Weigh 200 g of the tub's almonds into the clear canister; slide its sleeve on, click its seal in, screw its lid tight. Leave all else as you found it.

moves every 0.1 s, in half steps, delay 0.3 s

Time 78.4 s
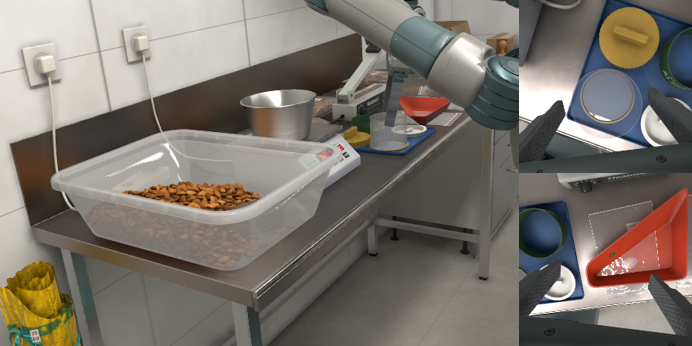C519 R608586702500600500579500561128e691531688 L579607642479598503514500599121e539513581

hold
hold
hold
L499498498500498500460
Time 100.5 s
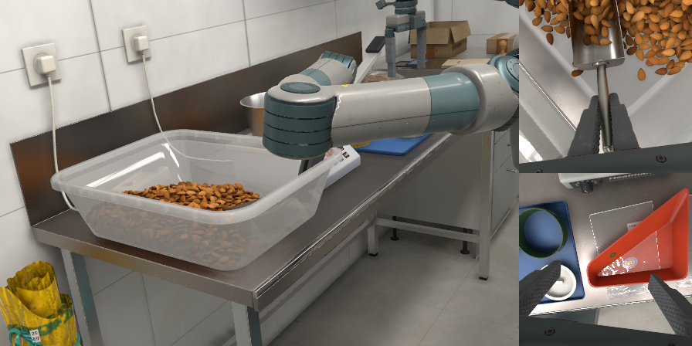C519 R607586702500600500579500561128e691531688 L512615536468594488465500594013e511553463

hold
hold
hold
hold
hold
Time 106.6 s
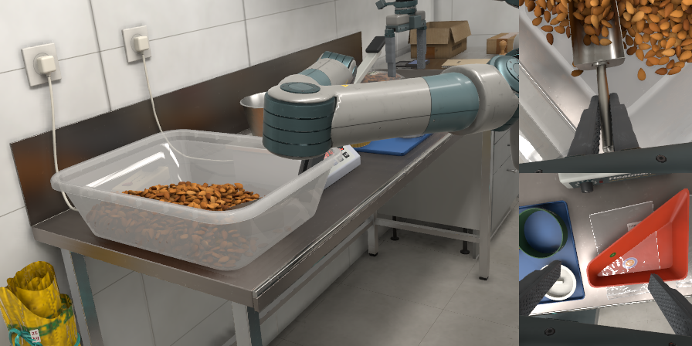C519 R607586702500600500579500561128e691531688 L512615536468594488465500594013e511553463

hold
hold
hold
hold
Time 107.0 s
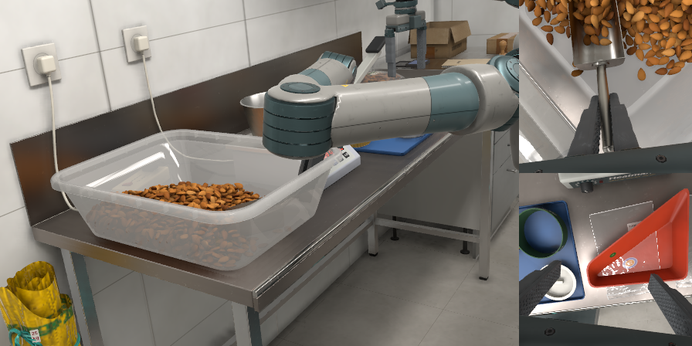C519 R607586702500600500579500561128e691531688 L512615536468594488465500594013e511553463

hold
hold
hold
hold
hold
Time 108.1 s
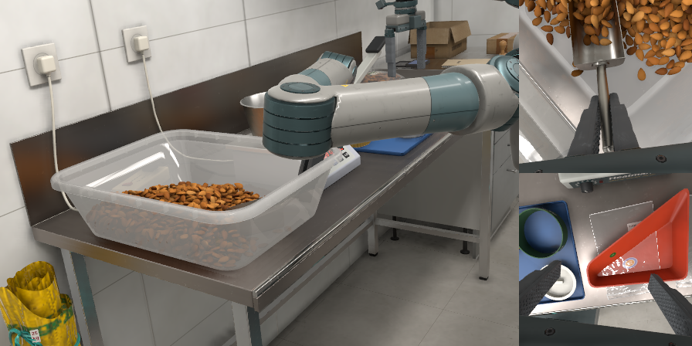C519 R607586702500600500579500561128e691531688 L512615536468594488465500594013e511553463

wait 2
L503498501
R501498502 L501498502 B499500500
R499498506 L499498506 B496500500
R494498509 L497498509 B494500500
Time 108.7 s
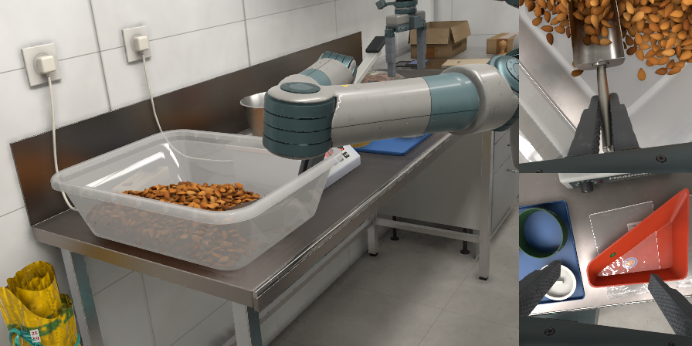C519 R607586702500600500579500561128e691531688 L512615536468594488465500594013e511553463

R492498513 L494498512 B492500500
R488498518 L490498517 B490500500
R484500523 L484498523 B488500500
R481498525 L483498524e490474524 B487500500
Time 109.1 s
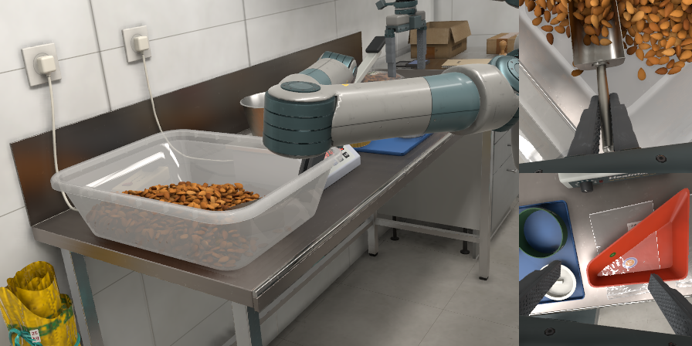C519 R607586702500600500579500561128e691531687 L512615536467594488465500594014e511552462

R481498528 L481498528 B485500500
R477498530 L477498530 B484500500
R478498532 L477498530 B484500500
R476498531 L477498530 B484500500
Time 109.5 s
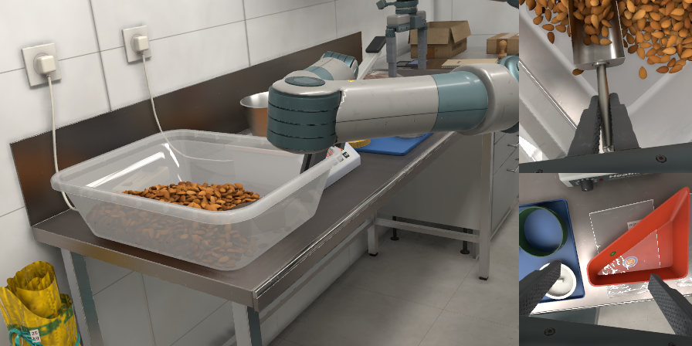C519 R608586701500600500579500561128e690532684 L513615536468594489466500594014e513550461

R475498534 L477498533 B483500500
R477498533 L477498533 B483500500
R478498532 L478498532 B484500501
R479500529 L479498529 B485500501
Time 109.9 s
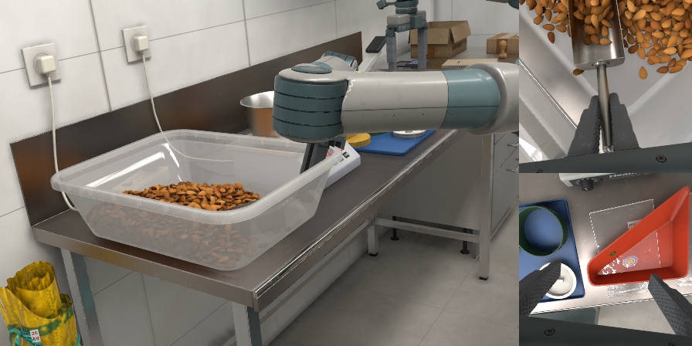C519 R608586701500600500579500561128e689532678 L513615536468594489465500594014e515546461

R481500528 L481498528 B487500500
R481498525 L483498524 B488500500
R484498523 L484498523 B490500500
R486500519 L486498519 B491500500
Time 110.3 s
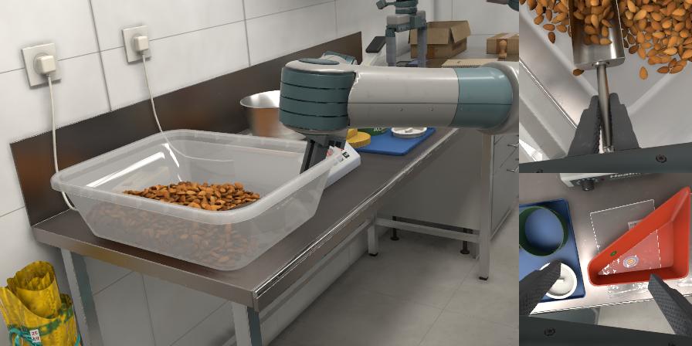C519 R608586701500600499579500561128e686533671 L513615536468594489465500594014e518544460

R490498514 L490498514 B494500499
R495498511 L494498509 B496500500
L497498507
hold
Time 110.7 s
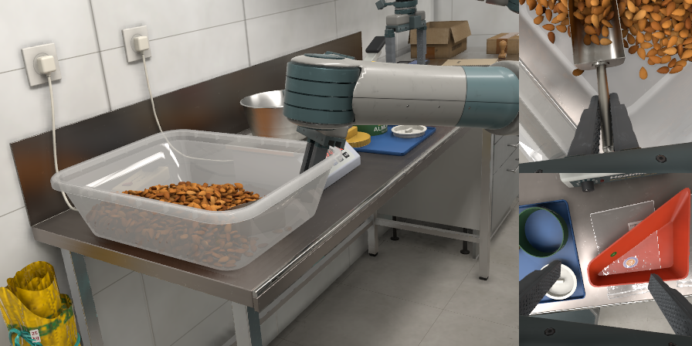C519 R607586701500600500579500561128e683534666 L513615536468594488465500594014e520542460

hold
hold
hold
L502498499500500500500
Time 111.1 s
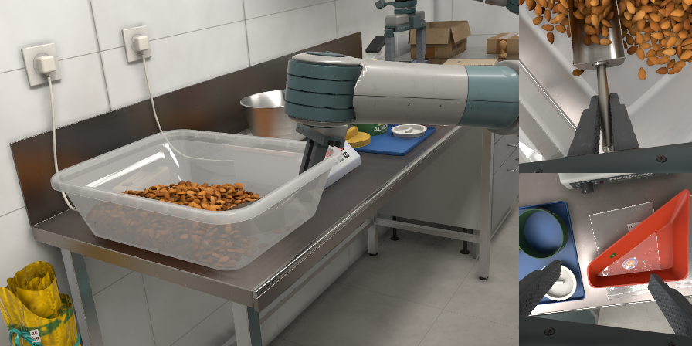C519 R607586702500600500579500561128e682534665 L513615536468594488465500594014e520542461

hold
hold
hold
hold
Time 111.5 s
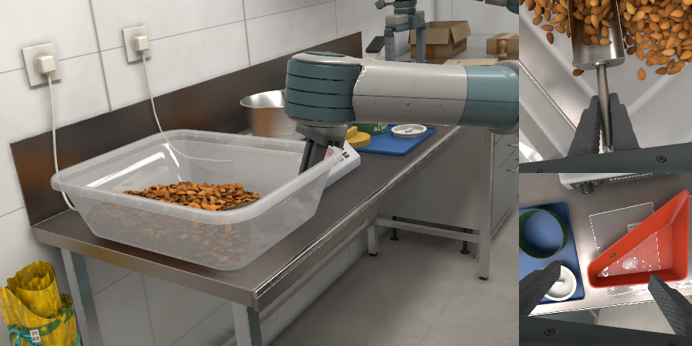C519 R607586702500600500579500561128e682534665 L512615536468594488465500594013e520542461

hold
hold
hold
hold
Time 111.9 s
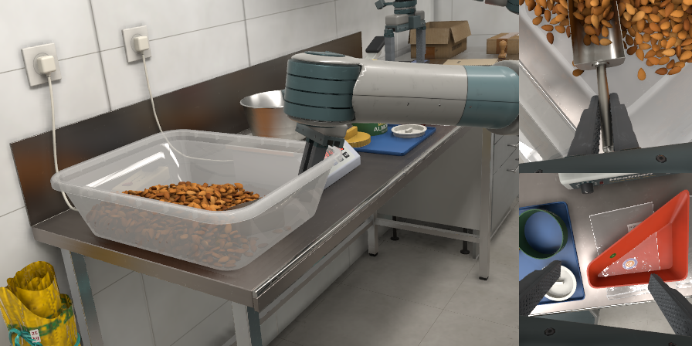C519 R607586702500600500579500561128e682534665 L512615536468594488465500594014e520542461

hold
hold
hold
hold
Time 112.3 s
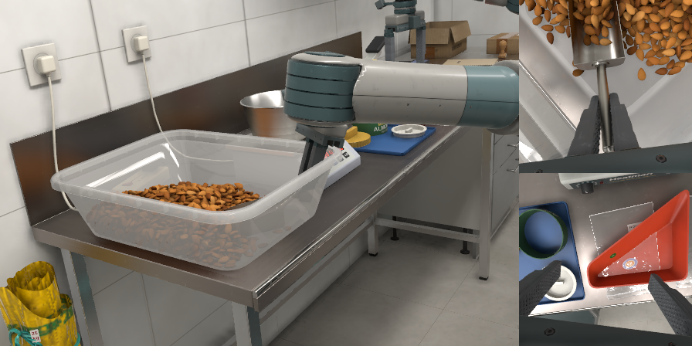C519 R607586702500600500579500561128e682534665 L512615536468594488465500594014e520542461

hold
hold
hold
hold
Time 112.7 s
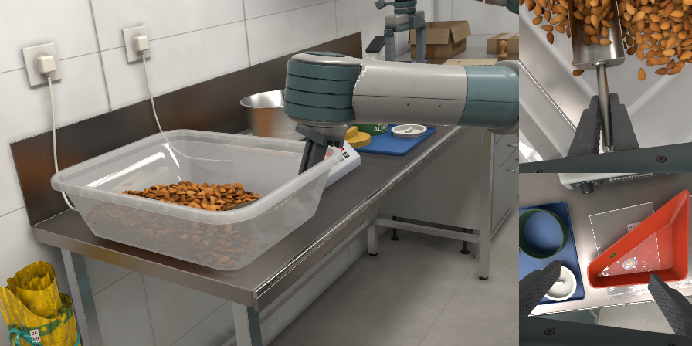C519 R607586702500600500579500561128e682534665 L512615536468594488465500594014e520542461

hold
hold
hold
hold
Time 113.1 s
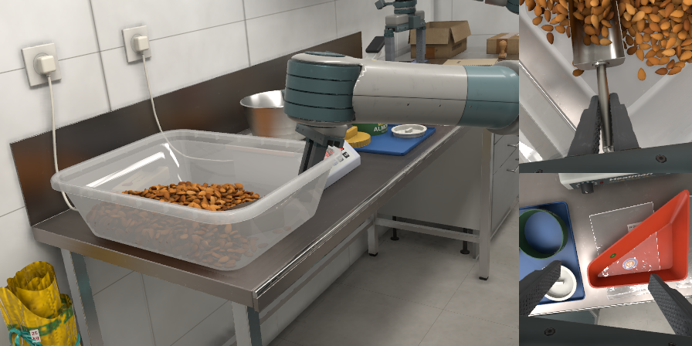C519 R607586702500600500579500561128e682534665 L512615536468594488465500594014e520542461

hold
hold
hold
hold
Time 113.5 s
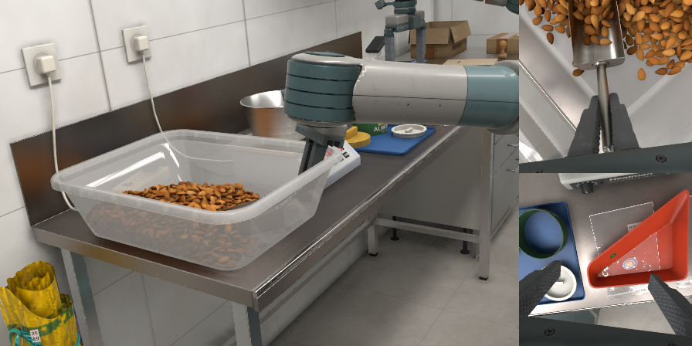C519 R607586702500600500579500561128e682534665 L512615536468594488465500594013e520542461

hold
hold
hold
hold
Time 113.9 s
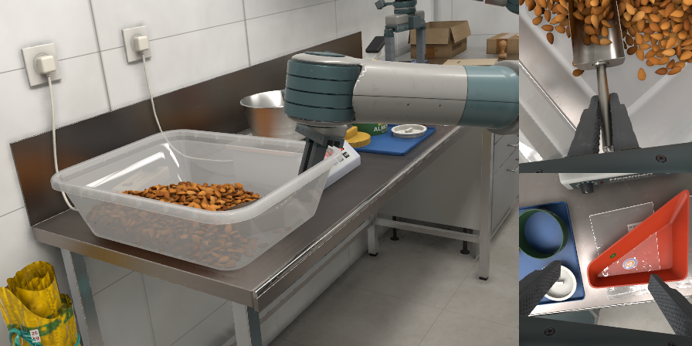C519 R607586702500600500579500561128e682534665 L512615536468594488465500594014e520542461

hold
hold
hold
hold
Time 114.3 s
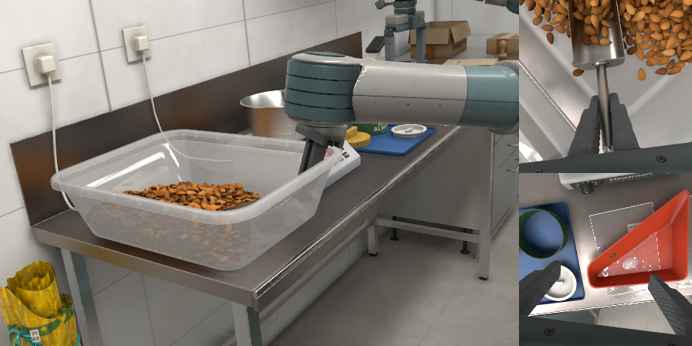C519 R607586702500600500579500561128e682534665 L512615536468594488465500594013e520542461

hold
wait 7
L498498497
L488498494500502500500
L471498486500506500500
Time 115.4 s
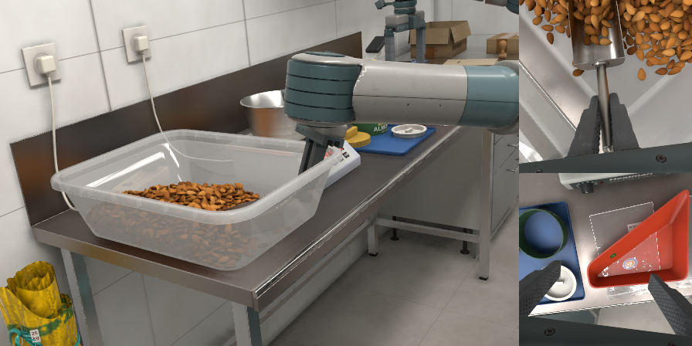C519 R607586702500600500579500561128e682534665 L512615536468594488465500594013e520542461

L454498479500508500500
L440498473500510500500
L432498472500510500500
L429498471498510501500
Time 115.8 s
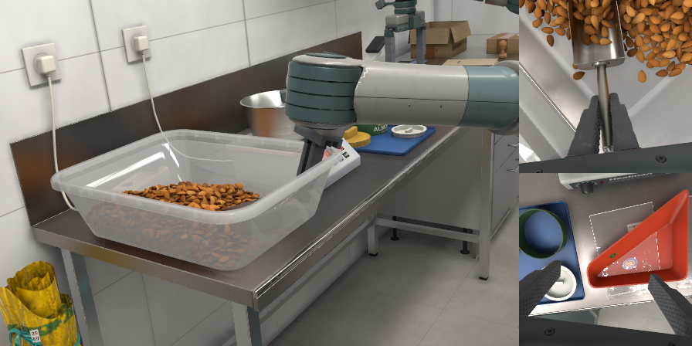C519 R607586702500600500579500561128e682534665 L511615536468594489466500594014e520543460

L430494473499512503500
L442486477499510506500
L459474482498508511500
L479460490497504517500
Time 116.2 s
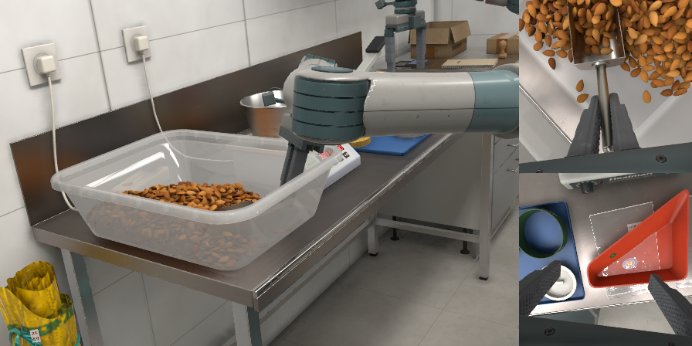C519 R607586702500600500579500561128e682534665 L501615532468594490470500595014e522547453

L493448497494502523500
L504440502493502525500
L508434504494504526500
L508430504495506528500
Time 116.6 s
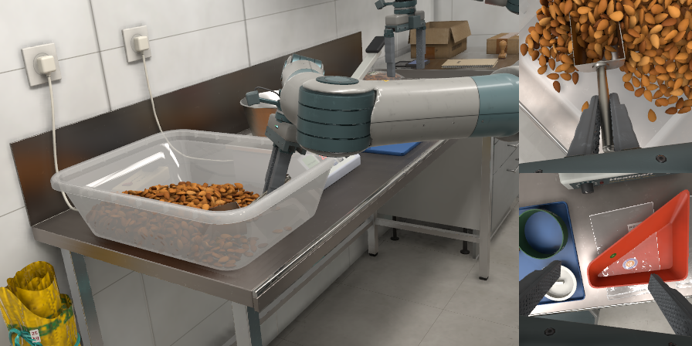C519 R607586702500600500579500561128e682534665 L494612528465593491474500597014e523549450

L505424504496508529500
L499422506494512531500
L494418509494516531500
L490416510494520531500
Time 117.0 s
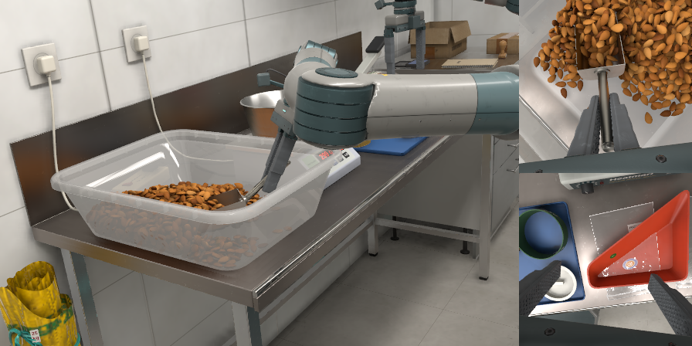C519 R607586702500600500579500561128e682534665 L494603529454588489476500597014e523546451

L487416509496522532500
L481414508497522531500
L480414506497522531500
L478420508498520528500
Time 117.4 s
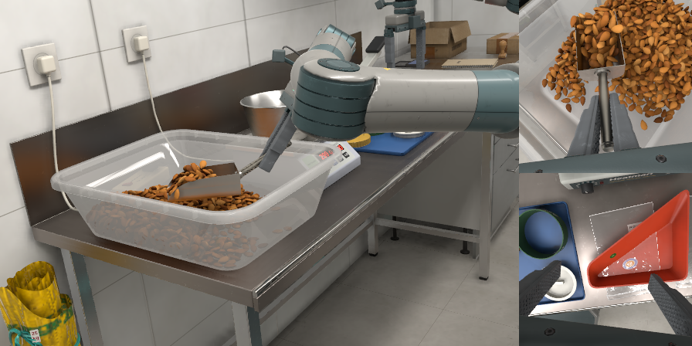C519 R607586702500600500579500561128e683534665 L493591530440580491484499599014e523544452

L480428506497518527500
L485444506498514521500
L489460505499510516500
L495474503
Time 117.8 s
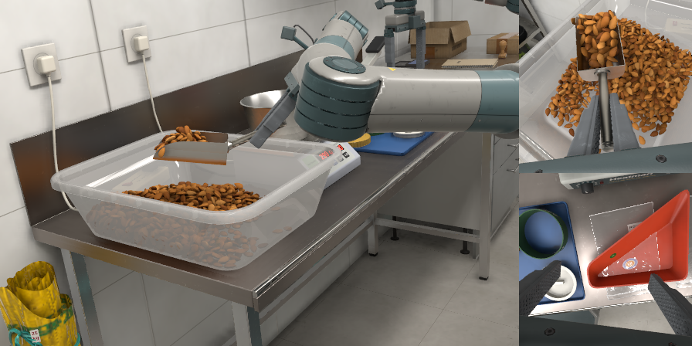C519 R607586702500600500579500561128e682534665 L490579531428569498496499600014e524543450

L498486501500502507500
L502492499
hold
hold
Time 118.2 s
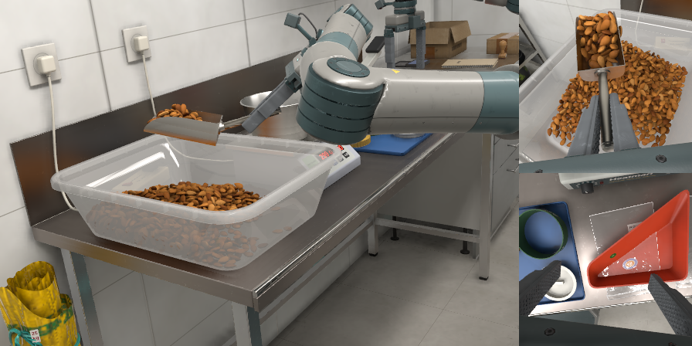C519 R607586702500600500579500561128e682534665 L487572532422563502503500600014e524544448

hold
hold
L515494507501502504500
L526492516499504503500
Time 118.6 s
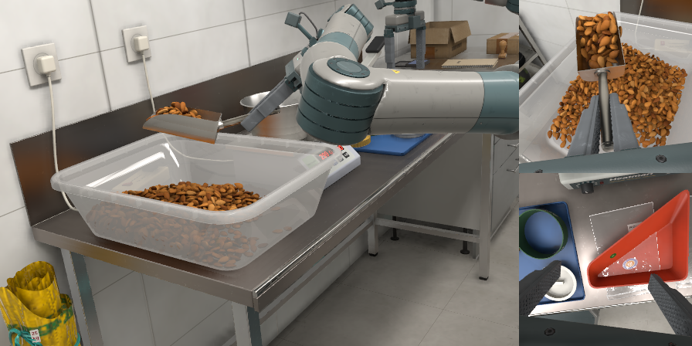C519 R607586702500600500579500561128e682534665 L487571532421562503503500600014e525544448

L549486532499508503500e494464531
L572482548499512503500e492448542
L589478558499516503500
L599478565499518503500
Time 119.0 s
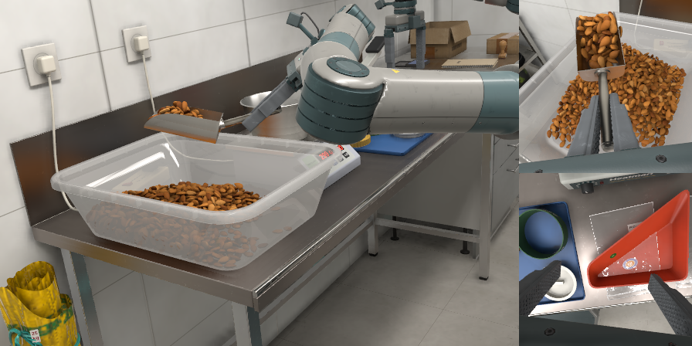C519 R607586702500600500579500561128e682534665 L488571533421562503504500600014e524543449

L601478569500518500500
L602480570500518500500e498424582
L602480573500516500500
L604482576500514500500e513404603
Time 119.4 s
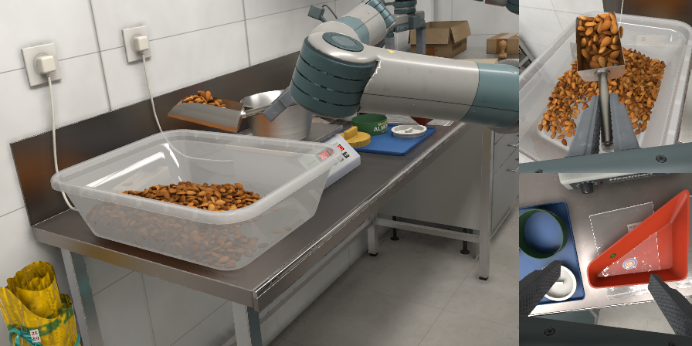C519 R607586702500600500579500561128e683534665 L498569540422561508510500600014e523535456

L605484581501512502500e525394617
L605488588501508502500e532390631
L605492593e550380643
L605494595e560388653
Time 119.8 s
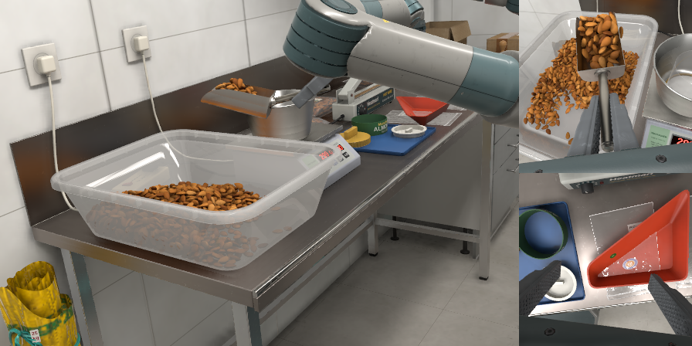C519 R607586702500600500579500561128e682534665 L514567551423562515519500598014e524522470

L606496597e566404659
L606496597500502500500e566430656
L600496592499502498500e560450639
L591490583498502494500e552466614
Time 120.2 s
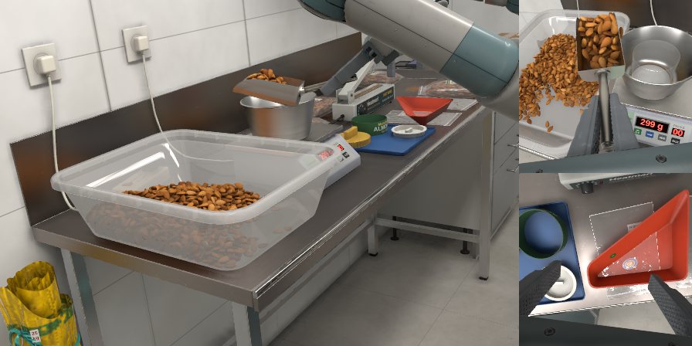C519 R607586702500600500579500561128e682534665 L532565567424563518523500597014e531503492

L573484566497502485500e534480571
L556476549497500478500e518490534
L530468530494500470500e495502493
L511462516492500464500e481512472
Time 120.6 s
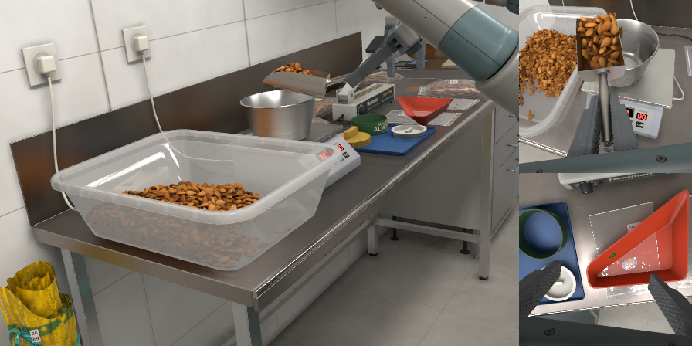C519 R607586702500600500579500561128e683534665 L548565582425564517523501597014e541493514

L496458508490500458500e469520458
L486456505489500456500e464526459
L479456505491500455500e465530463
L475456505491500455500e467532474
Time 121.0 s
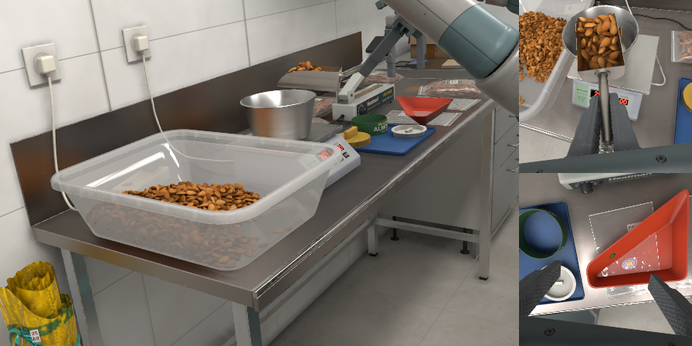C519 R607586702500600500579500561128e683534665 L555561589436576515524501597014e543492517

L470456506491500455500e471532483
L466454507490500458500e477528494
L462448509490500461500e485524506
L460444508490500461500e489520515
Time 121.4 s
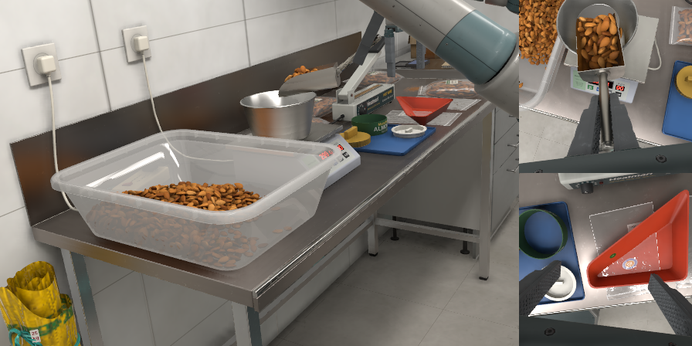C519 R607586702500600500579500561128e683534665 L552555590459591510524501597014e537497510

L458444510490500461500e496512522
L455446509491500462500e507498527
L458454510492500464500e517486527
L460460508494500470500e519484531
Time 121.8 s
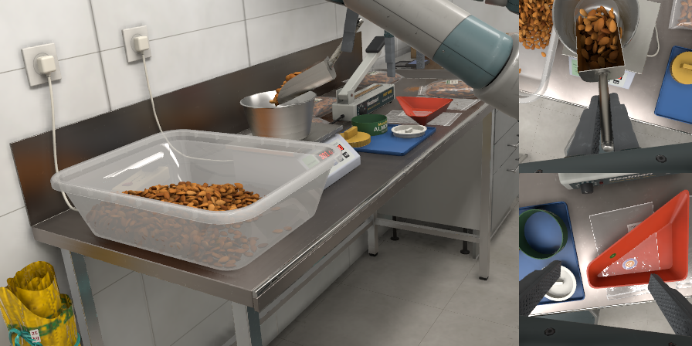C519 R607586702500600500579500561128e683534665 L546548591482598504524501597014e534501510

L470470506494500477500e516490530
L479478505497500485500e509496528
L490488502e505500521
Le503502515
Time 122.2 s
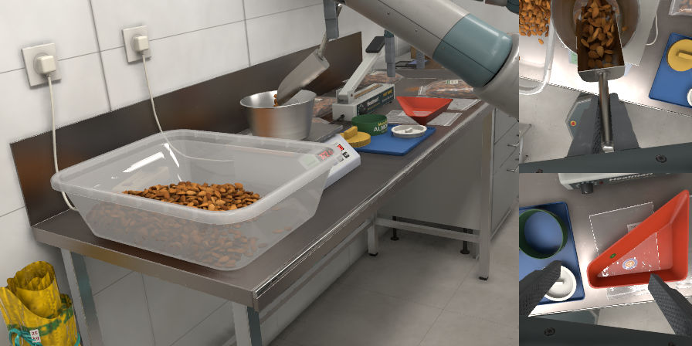C519 R607586702500600500579500561128e683534665 L539540593504600498524501597014e535500513

hold
L502498499500500500500
hold
hold
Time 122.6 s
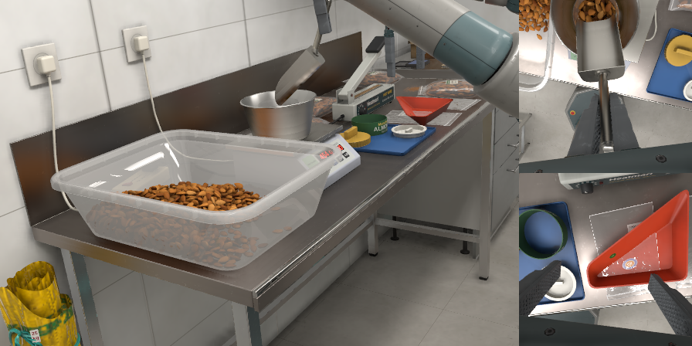C519 R607586702500600500579500561128e683533665 L536538594511599497524500597013e536499516

hold
hold
L503496498
L507496495501500502500
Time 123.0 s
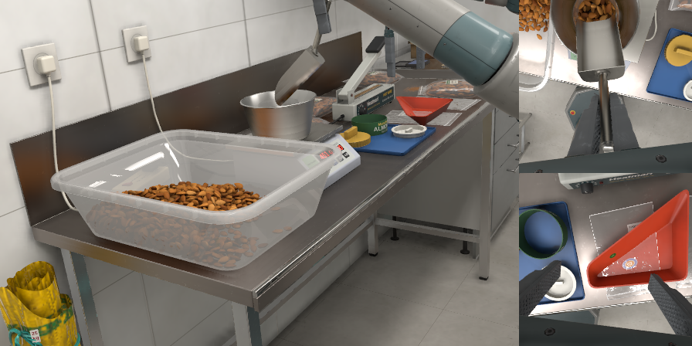C519 R607586702500600500579500561128e683534665 L536538594511599497524500597013e537499516

L512496492502500506500
L521496485504500517500
L534496479508502529500
L542498473510502539500
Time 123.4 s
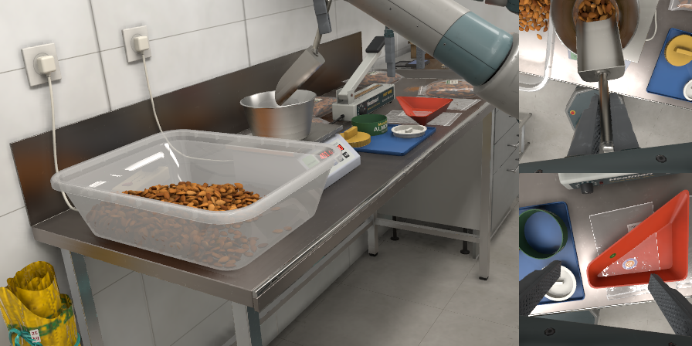C519 R607586702500600500579500561128e683534665 L536538594511599497524500597013e537499516

L547500470512502545500
L539506461512502543500e517468444
L524510447511504536500
L499514425507504527500
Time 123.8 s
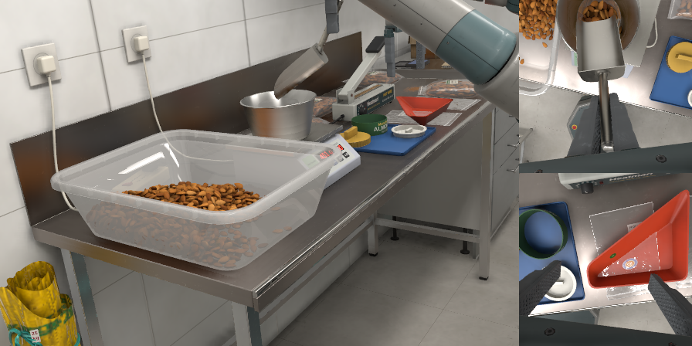C519 R607586702500600500579500561128e683534665 L541538591495600501525500597013e538496510

L473516402503506515500
L454518381502506506500e465544390
L443518372500508500500e463558380
L438518365499506498500e466566377
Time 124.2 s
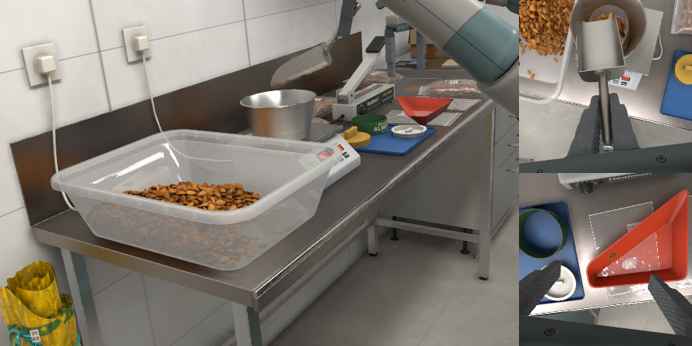C519 R607586702500600500579500561128e683534665 L544540582476597507526500596013e539492499

L438518365499506498500e470574382
L439518367499506498500e475580386
L441520368497508499500e479586393
L445526378496506498500e483586402
